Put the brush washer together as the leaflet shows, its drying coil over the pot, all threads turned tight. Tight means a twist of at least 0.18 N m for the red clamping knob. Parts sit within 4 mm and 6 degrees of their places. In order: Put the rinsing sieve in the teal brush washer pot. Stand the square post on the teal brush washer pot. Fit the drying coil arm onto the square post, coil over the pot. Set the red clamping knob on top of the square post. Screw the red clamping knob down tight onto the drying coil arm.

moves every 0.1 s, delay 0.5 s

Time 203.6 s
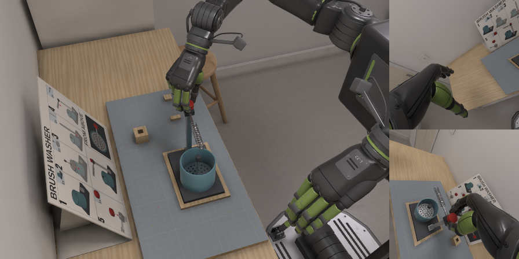C548 R495686443498600498434497425020t515529624i523563625m507565625r490543556l478542551e543645531 L553650346500600501593500537096t515512623i521394624m504394625r487393622l472396602e624631302

R501499500501540500500e481490463
R501499500501533500500
R501499501501523500500
R502499501501513499500t503515495i499494498m499492497
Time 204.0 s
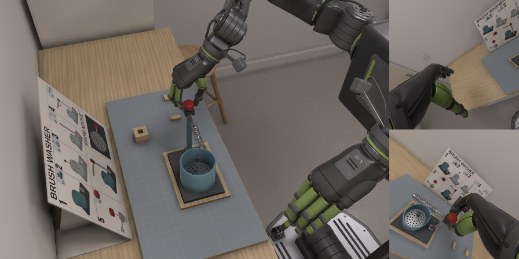C548 R495686443497600498402497482020t515529624i523563625m507565625r490543556l478542551e537641521 L553650346500600500593500537096t515512623i521394624m504394625r487393622l472396602e624631302

R502499501501502499500t501505499i500498499m500497499
R501499501501493500500t500499500i500501500m500501500
R501499501500483500500t499497500i500503500m501503500
R501499501500473500500t499496500i500505500m500505500
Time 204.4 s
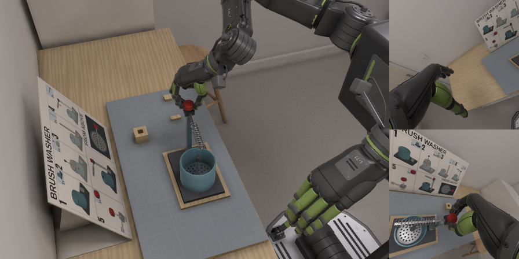C548 R494686443496600500407496536020t515529624i523563625m507565625r490543556l478542551e531638509 L553650345500600501593500537096t515512623i521394624m504394625r487393622l472396602e624631302

R501500501500464499500t500494500i500507500m500507500r500498504l501498502e516505532
R501499501499457499500t500496500i500505500m500504500l500499503
R501499501499454500500r500498507l500498505
R501499501499454500500r500500504
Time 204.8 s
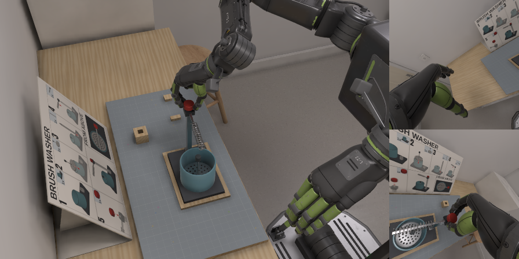C548 R495686443496600501406496534023t515527625i524565625m506565625r490543556l478542551e531639511 L553650345500600501593500537096t515512623i521394624m504394625r487393622l472396602e624631302

R501498500499455500500r500500502l500500502
R501499500499457500500r500500502l501500502e510506513
R500499500499458500500
R500498500499459500500r500500502
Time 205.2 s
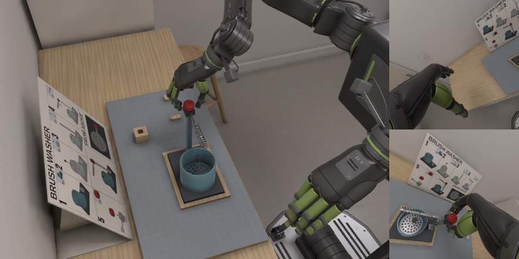C548 R495686443497600499402497479035t515522624i524572625m507572625r490541559l478541554e539642525 L553650345500600501593500537096t515512623i521394624m504394625r487393622l472396602e624631302

R501498500499459500500r500500502l500500502
R501499500499457500500
R501499500500456500500e483503478
R501499500500454500500
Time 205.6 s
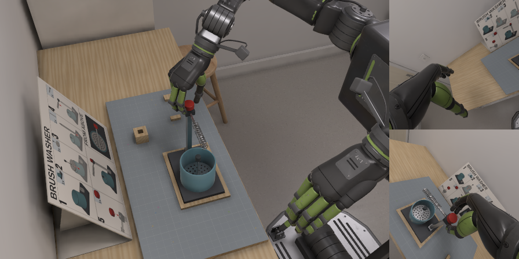C548 R495686443498600498437498422036t515521624i524572625m507572625r490541563l478540557e543646531 L553650346500600501593500537096t515512623i521394624m504394625r487393622l472396602e624631302

R502499499500453500500
R502499499499453500500e478499459
R501499500500457500500t500505500i500496500m500495500
R501498500500464501500
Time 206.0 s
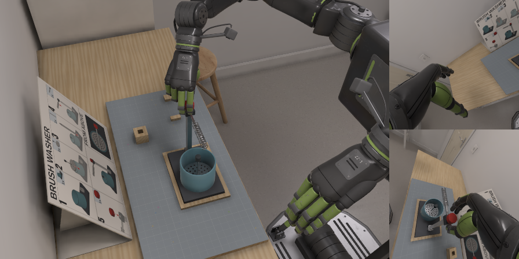C548 R495686443501600497495497400036t515521624i524572625m507572625r490541566l479539559e538648525 L553650346500600500593500537096t515512623i521394624m504394625r487393622l472396602e624631302

R502499500501472501500t500505500i500496500m500495500
R502500501501482500500t500505500i500496500m500495500
R501499501501490500500t500505500i500496500m500495500
Rt500499500i500496500m499500500
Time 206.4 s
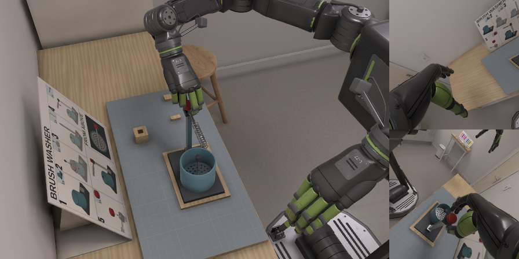C548 R495686443503600497561496421035t515521624i524572625m507572625r490541566l478540559e529648509 L553651345500600501593500537096t515512623i521394624m504394625r487393622l472396602e624632302

Rt500499499i500496500
Rt500509498i500498500m500496499
Rt501516496i499497499m500493498r500500497l500500497
R502499500500501500500t501512498i499498499m500495499l501500497
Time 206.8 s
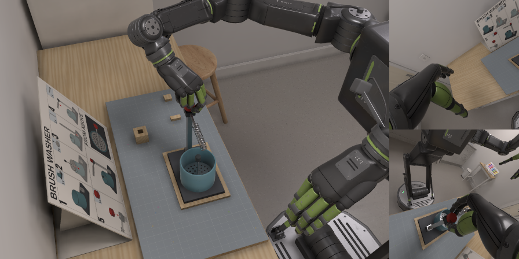C548 R495686443504600498585496447024t515527625i524566625m507565625r490541566l478540559e526648500 L553650345500600501593500537096t515512623i521394624m504394625r487393622l472396602e624631302

R502499500500504500500t500511497i499496498m500494498r500500497
R501499501500509500500t500513497i499494498m500493497r500500497l501501498
R501499501500519500500t501514496i499493498m500492497l500500498
R501499501500528501500r500500497l500500498e511499529
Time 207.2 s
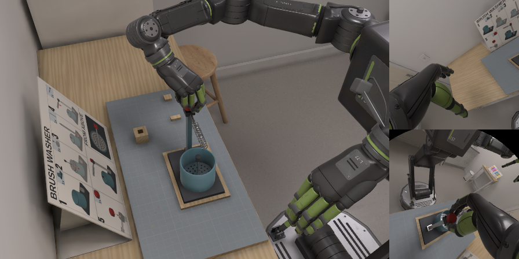C548 R495686443503600499586496449021t515529624i524565626m506565625r490541565l478540559e526648500 L553650345500600501593500537096t515512623i521394624m504394625r487393622l472396602e624631302

R501499501500537501500r500500497l500500498
R501499501500543500500t503516495m499491496l500501498
R501499501499546500500t503518495i499493498m499490496r500501497l500501498
R501499500499547500500t503519494i499492498m500489496l500501498e523496536
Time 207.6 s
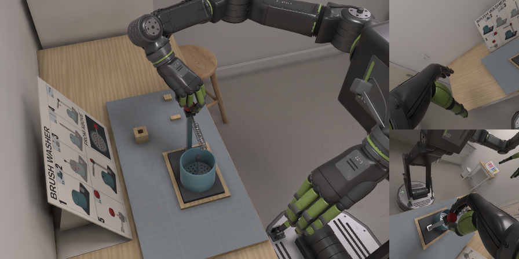C548 R495686443503600498577497436020t514529624i523565625m506565625r490541561l479540555e527649504 L553650345500600501593500537096t515512623i521394624m504394625r487393622l472396602e624632302

R502499500500546500500m500490496
R502499500500545501500r499501499l500501499
R501499499499542501500
R501499499499541500500
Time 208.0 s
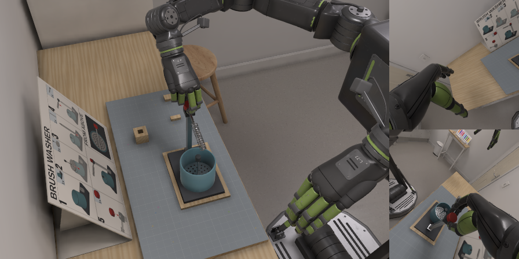C548 R495686443501600498526497403020t515530624i524564625m506564625r490541558l479541553e535649520 L553650346500600501593500537096t515512623i521394624m504394625r487393622l472396602e624631302

R502499500500541500500
R501499500500542500500
R501499499500544500500e491489488
R501499499500545500500
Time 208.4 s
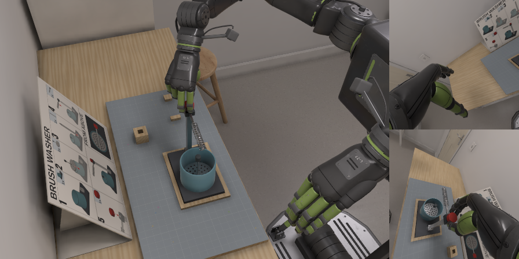C548 R495686443499600497460497408020t515530624i524564625m506564625r490542556l478542551e543646530 L553650346500600501593500537096t515512623i521394624m504394625r487393622l472396602e624631302

R501499500501546500500
R501499500501547500500
R501499500501543500500e479488460
R501499500501537500500
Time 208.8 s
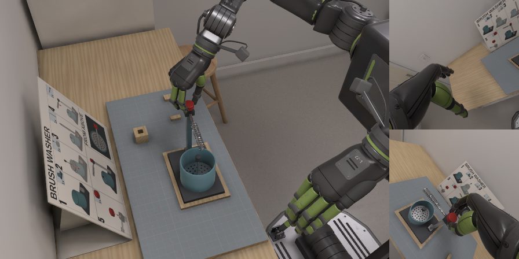C548 R495686443497600498414496450020t515530624i524564625m506564625r490542556l478542551e542643529 L553650346500600500593500537096t515512623i521394624m504394625r487393622l472396602e624631302

R501499500501528500500
R502499500501518499500
R502499501t502510498i499496499m500495498
R501499501500498500500t499500500i500499500m500499500
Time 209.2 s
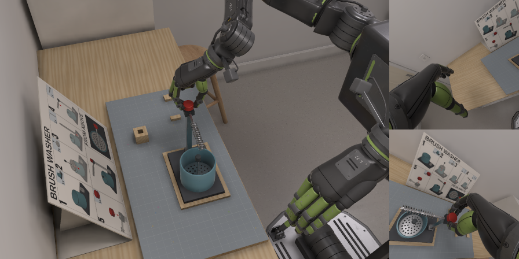C548 R494686443496600500401496515020t515530624i524564625m506564625r490542556l478542551e534639516 L553650345500600501593500537096t515512623i521394624m504394625r487393622l472396602e624631302

R501499501500487500500t500498500i500502500m500502500
R501499501500477500500t500497500i500504500m500504500e509501520
R501499501500468500500t500494500i500507500m500507500r500499502l500499501
R501499501500460499500i500506500m500506500r501497503l501498505
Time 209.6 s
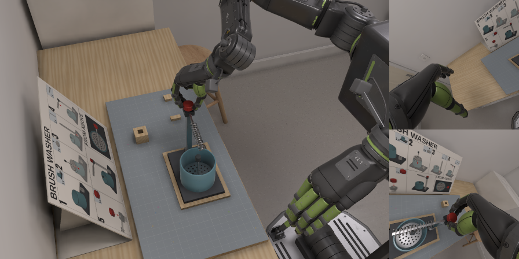C548 R495686443496600501409496542020t515529624i524564625m506564625r490542556l478542551e530637508 L553650345500600501593500537096t515512623i521394624m504394625r487393622l472396602e624631302

R501499501500455499500i500503500r500499506l500499503
R501499501499454500500t500499500r500500504l501498503
R501499501499455500500r500499503l501498503e518508525
R501499501499456500500r500500502
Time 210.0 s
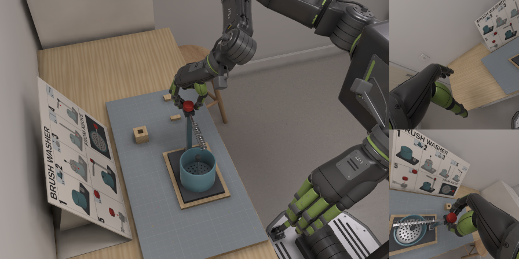C548 R495686443496600500401496512029t515525625i524569625m506569625r490542557l478542551e534638516 L553650345500600501593500537096t515512623i521394624m504394625r487393622l472396602e624631302

R501498500499458500500r500500502l500500502
R500498500499459500500r500500502
R500499500499460500500r500500502l500500501
R501499500499458500500l500500502
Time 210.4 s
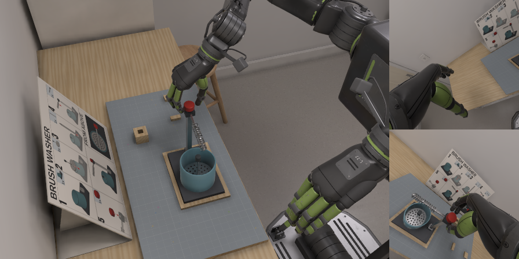C548 R495686443498600499416498446036t514522625i524572625m506572625r490540562l479539556e542643529 L553650346500600501593500537096t515512623i521394624m504394625r487393622l472396602e624631302

R501499500499456500500
R501499500499455500500e480501473
R501499499500453500500
R501498499500453501500
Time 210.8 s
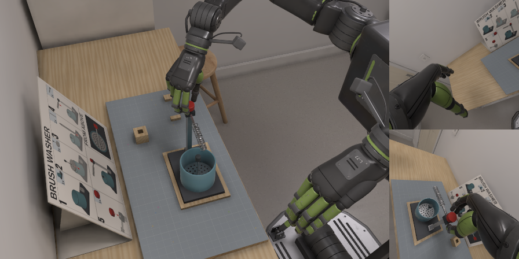C548 R495686443499600498463498407036t514522625i524572625m506572625r490540565l478539558e543646530 L553650346500600501593500537096t515512623i521394624m504394625r487393622l472396602e624631302

R502499500500455500500t501506500i500496500m500495500
R502499500500461500500i500495500
R502499500500467500500t500506500i500495500m500495500e488497467
R502499501501477501500t500505500i500495500m500495500
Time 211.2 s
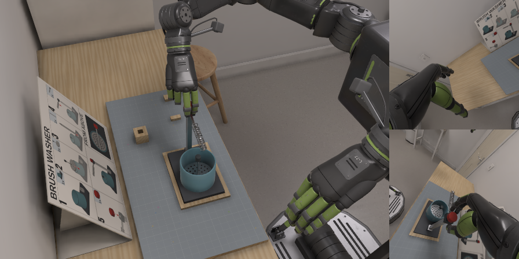C548 R495686443501600497530497405036t514522625i524572625m506572625r490540566l478539560e535647519 L553651346500600500593500537096t515512623i521394624m504394625r487393622l472396602e624632302

R501499500501487501500t500502500i500495500m500495500
R501500500501493500500t500500499i500495500m501500500
Rt500505498i499499499m500499499
Rt500514496i499497498m500496498r500501498l501501498
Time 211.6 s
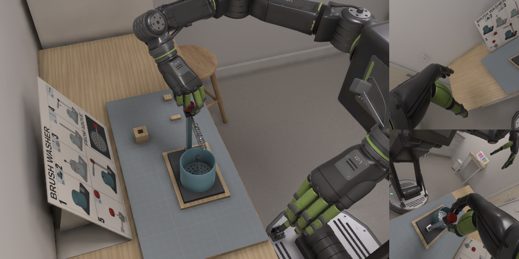C548 R495686443503600497579495439025t515527625i524567625m506567625r490540566l478539560e527648504 L553650345500600500593500537096t515512623i521394624m504394625r487393622l472396602e624631302

Rt501520495i499494498m500492497r500500497
Rt500515497i499494499m500493498r500500497l501501497
R502499501500502500500r500500497
R502499501500506500500t500513496i499493498m500492497r500500497l500500498
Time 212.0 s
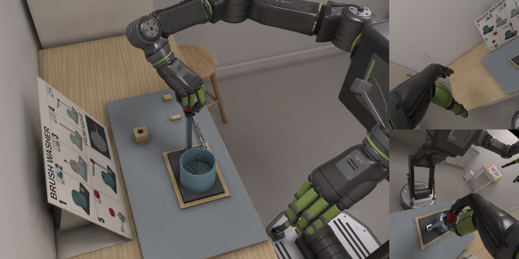C548 R495686443503600498586496449023t516527624i524564625m506566625r490540566l478539560e526647500 L553650345500600501593500537096t515512623i521394624m504394625r487393622l472396602e624631302

R501499500500513500500t501514496r500500497l500500498
R501499500500523500500
R501499500500532501500i499495498r500501497l500501498
R501499501500540501500e517499538
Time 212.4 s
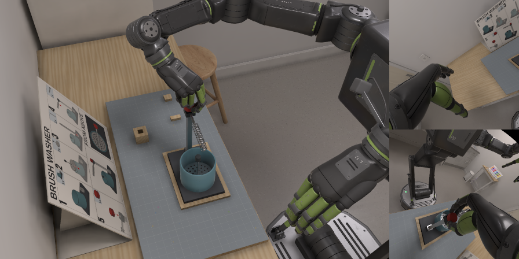C548 R495686443503600499586496448020t516530625i524564625m506566625r490540562l479540557e526647500 L553650345500600501593500537096t515512623i521394624m504394625r487393622l472396602e624631302

R501499501499544500500m499492497r500501498l500501498
R502499501499546500500t502516495i499494499m499491497r500501498l500501498
R501499500500546500500t502518494i499493498m499490496e521496531
R501499500500545500500t502520494i498492498m500489496r499501499
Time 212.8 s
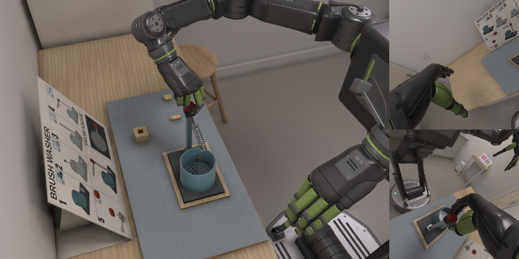C548 R495686443502600498564497423020t515529624i524564625m507566625r490540559l479540554e529648509 L553650345500600501593500537096t515512623i521394624m504394625r487393622l472396602e624631302

R501499500499544500500r499501499l500500499
R501499500499542500500
R502500499500541500500r500501500
R502500499500541500500e500490498
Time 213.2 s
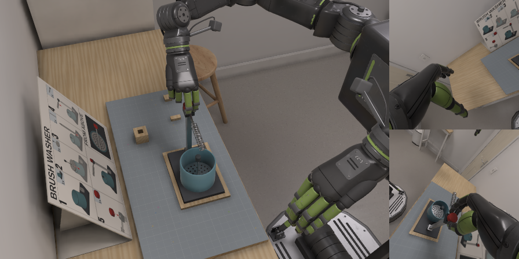C548 R495686443500600497501497400020t515530624i524564625m506566625r490542556l478542552e539647525 L553650346500600501593500537096t515512623i521394624m504394625r487393622l472396602e624631302

R501499500500541500500
R500499500500542500500
R500500500501545500500
R501500500501547500500
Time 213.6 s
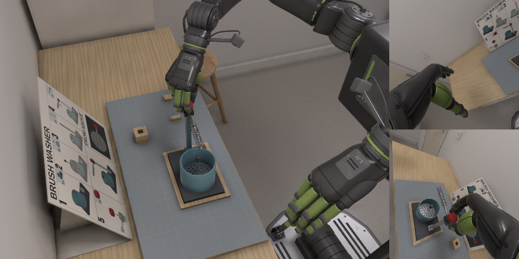C548 R495686443498600497441497419020t515530624i523564625m506566625r490542556l478542551e544645531 L553650346500600501593500537096t515512623i521394624m504394625r487393622l472396602e624631302

R501499499500547500500e478486462
R501499500501542500500
R501499500501535500500
R501499501501524500500t503519494
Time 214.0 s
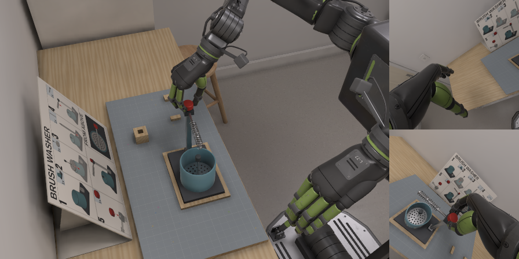C548 R495686443497600499405497470020t515530624i523563625m506566625r490543556l478542551e540641526 L553650346500600500593500537096t515512623i521394624m504394625r487393622l472396602e624631302

R501499501501514500500t503517495i499494498m499490496
R502499501500504499500t501507498i500497499m500496498
R502499501500495499500t500499500i500501500m500501500
R501499501500485500500t500497500i500503500m500503500
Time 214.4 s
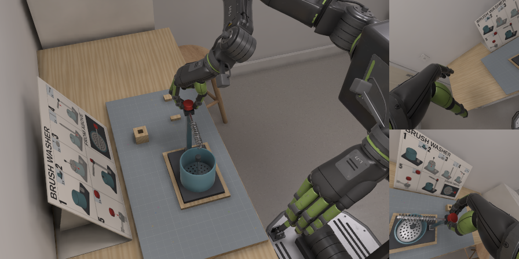C548 R494686443496600500405496531020t515530624i523563625m506566625r490543556l478542551e532636511 L553650345500600501593500537096t515512623i521394624m504394625r487393622l472396602e624631302

R500499501500476500500t500496500i500505500m500505500e510502522
R501500501500465500500t500493500i500507500m500507500r500499502l501499503
R502499501500458500500i500505500m500503500r500498506l500499503
R501499501500455500500t500497500r500499505l501498506
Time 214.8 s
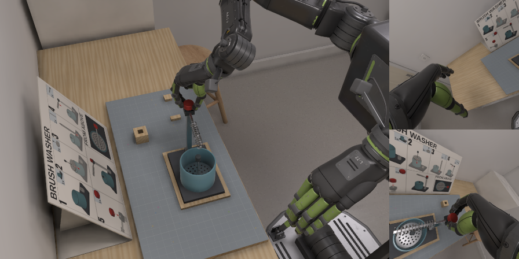C548 R495686443496600501408496538022t515529625i524564625m506567625r490543556l478542551e531636509 L553650345500600501593500537096t515512623i521394624m504394625r487393622l472396602e624631302

R501499500499453500500l500499504e520510530
R501499500499455500500r500500502l500500503
R501498500499458500500r500500502l500500502
R501499500499459500500r500500502
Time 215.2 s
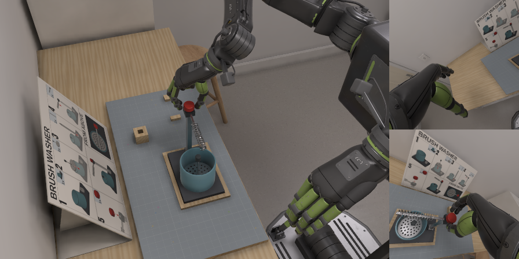C548 R495686443496600500400496491035t515522625i524571625m506573625r490542559l478541553e537639521 L553650345500600501593500537096t515512623i521394624m504394625r487393622l472396602e624631302

R500499500499460500500r500500502
R500499501499459500500l501500501
R501499500500457500500
R501499500500456500500r500499501
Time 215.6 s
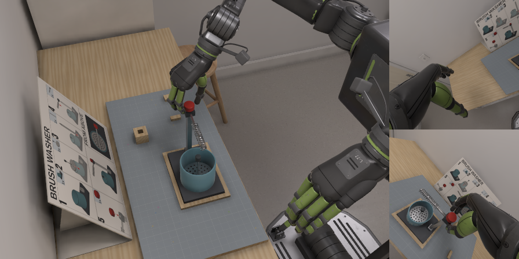C548 R495686443498600498428497431036t515521625i524572625m506572625r490541563l478540558e543643531 L553650346500600500593500537096t515512623i521394624m504394625r487393622l472396602e624631302

R501499499499455500500e480503473
R501499499499453500500r500499501
R502499500500454500500
R502499500501456500500t500506500i500496500m500495500e479498457
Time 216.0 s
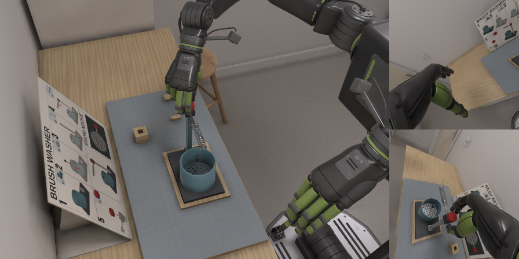C548 R495686443500600497482497402036t515521625i524572625m506572625r490541565l479539559e541646528 L553650346500600500593500537096t515512623i521394624m504394625r487393622l472396602e624631302

R501498500500461501500
R502498500500468501500t500506500i500496500m500495500
R502499500501479500500t500505500i500496500m500495500
R501500501501488500500t500505500i500496500m500495500
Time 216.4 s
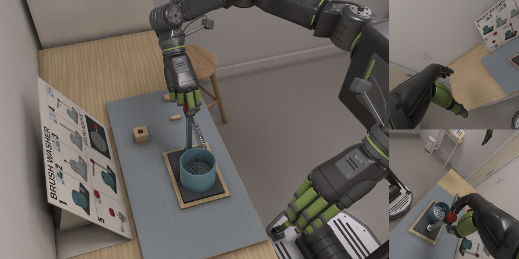C548 R495686443502600497549496413036t515521625i524572625m506572625r490540566l479540559e532648515 L553650346500600500593500537096t515512623i521394624m504394625r487393622l472396602e624631302

Rt500500499i500496501m501500500
Rt499502499i500501500m500499499
Rt500511497i500498499m500495498r500500499
Rt501518495i499494498m499491497r500500497l500500497
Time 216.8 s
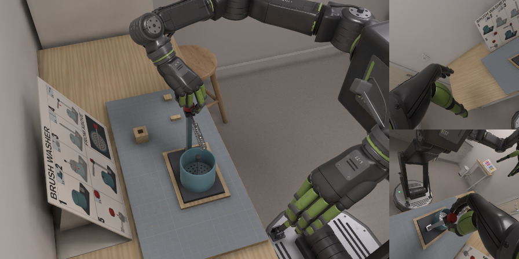C548 R495686443503600498584496445024t515528625i524567625m506566625r490540566l479540559e526647501 L553650345500600501593500537096t515512623i521394624m504394625r487393622l472396602e624631302

Rt501522493i499491497m500489496
R502499500500504500500t501520494i499491497r500500497
R502499500500510500500m500489496r500500497l501501498
R501499501500519500500l501501498
R501499501500528500500r500500497l501501498e509499526
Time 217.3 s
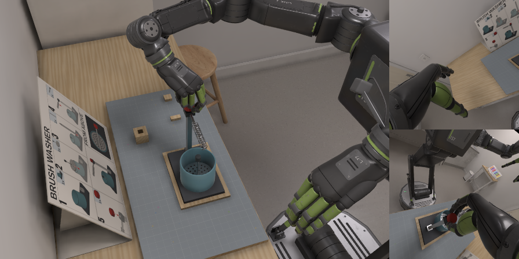C548 R495686443503600498586496449021t516529624i524565625m506566625r490540565l479540559e526647500 L553650345500600501593500537096t515512623i521394624m504394625r487393622l472396602e624631302

R501499501500536500500t503520494i498492498l500500498
R501499500500543501500r500501497l500500498
R501499500500546500500e522497538
R501499501500547500500l500501498
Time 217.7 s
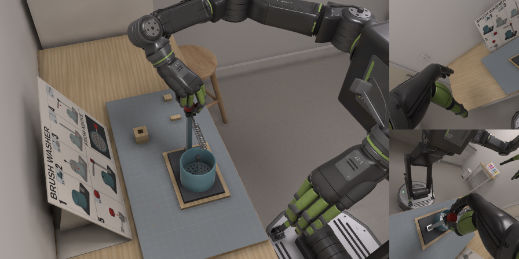C548 R495686443503600498580496440020t515530624i524564625m507566625r490540561l479540555e527648505 L553650345500600501593500537096t515512623i521394624m504394625r487393622l472396602e624631302

R502499501500546500500
R501499500499544501500t504520494r500501499
R501499499499542501500
R501499499500541500500
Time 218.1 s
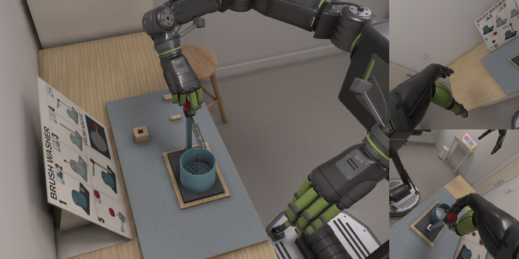C548 R495686443501600498534497406020t514530624i524564625m506566625r490540558l479541553e535647520 L553650346500600501593500537096t515512623i521394624m504394625r487393622l472396602e624631302

R501499499500540500500r499501499
R501499500500541500500e498490497
R501499500500542500500
R501500499500545500500
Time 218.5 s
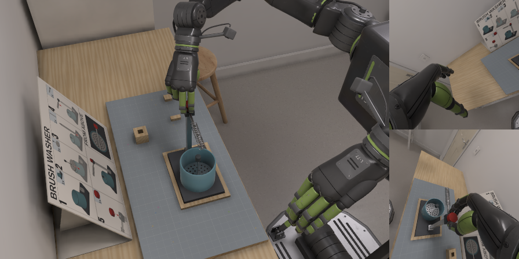C548 R495686443499600497467497406020t515530624i524564625m506566625r490541557l478541551e543645530 L553650346500600501593500537096t515512623i521394624m504394625r487393622l472396602e624632302

R501500499500546500500
R501499500500547500500e479485464
R501499500501544500500
R501499500501537500500
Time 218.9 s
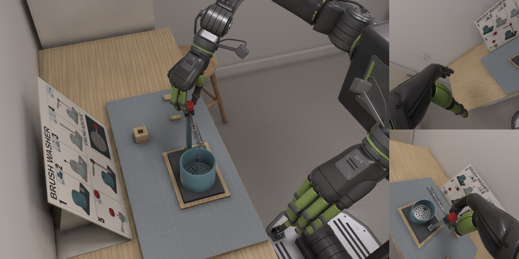C548 R495686443497600498419497442020t515530624i524564625m506566625r490542556l478542551e542641529 L553650346500600500593500537096t515512623i521394624m504394625r487393622l472396602e624631302

R501499500501528500500
R501499501501518499500
R502499501500509499500t502511497i499495499m500494498
R502499501500499500500t500501500i500499500m500499500
